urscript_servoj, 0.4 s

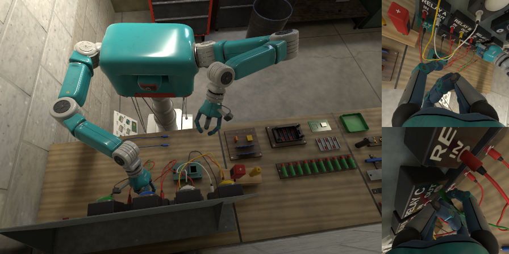R joints 95 23 -74 66 -110 62 70, 632 28 1042, 54 25 -80, -84 10 -54, 0, tips 0 22 80, 12 0 123, 0 -7 98, -9 0 121. L joints 126 90 -93 129 -82 66 50, 423 248 1194, 58 -17 -80, 76 -24 60, 0, tips 0 -22 80, 15 0 123, 0 8 98, -15 0 123. Torso joints 444. Base. Camera 712 187 1860, -42 1 -91, 0 100 1
servoj([1.6504, 0.3936, -1.2936, 1.1568, -1.9136, 1.0894, 1.2137]) # right
rq_move(255) # right
set_thumb([0.000, 0.022, 0.080]) # right
set_index([0.012, 0.000, 0.123]) # right
set_middle([0.000, -0.007, 0.098]) # right
set_ring([-0.009, 0.000, 0.121]) # right
servoj([2.1981, 1.5700, -1.6196, 2.2552, -1.4268, 1.1510, 0.8800]) # left
rq_move(255) # left
set_thumb([0.000, -0.022, 0.080]) # left
set_index([0.015, 0.000, 0.123]) # left
set_middle([0.000, 0.008, 0.098]) # left
set_ring([-0.015, 0.000, 0.123]) # left
set_torso([0.444])
set_base([0.000, 0.000, 0.0000])

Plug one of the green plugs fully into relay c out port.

servoj([1.7098, 0.3162, -1.3488, 1.0599, -1.9281, 1.1718, 1.1553]) # right
set_thumb([0.000, 0.024, 0.085]) # right
set_index([-0.004, 0.000, 0.114]) # right
set_middle([0.000, -0.017, 0.087]) # right
set_ring([0.007, 0.000, 0.112]) # right
servoj([2.1966, 1.5668, -1.6207, 2.2517, -1.4277, 1.1501, 0.8794]) # left
set_thumb([0.000, -0.023, 0.085]) # left
set_middle([0.000, 0.017, 0.087]) # left
set_base([0.000, 0.000, -0.0002])
